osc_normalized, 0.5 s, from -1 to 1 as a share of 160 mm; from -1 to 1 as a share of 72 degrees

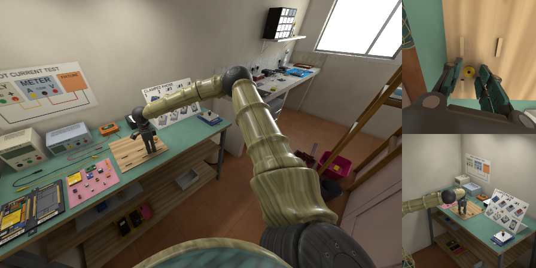R 807 -103 37, 0 0 -100, 99 -11 0, 38. Base. Camera 124 -45 634, 67 -40 -62, -51 -86 0

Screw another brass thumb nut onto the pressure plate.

[0.001, 0.002, -0.028, 0.000, 0.000, 0.000, 0.76, 0.000, 0.000, 0.000]
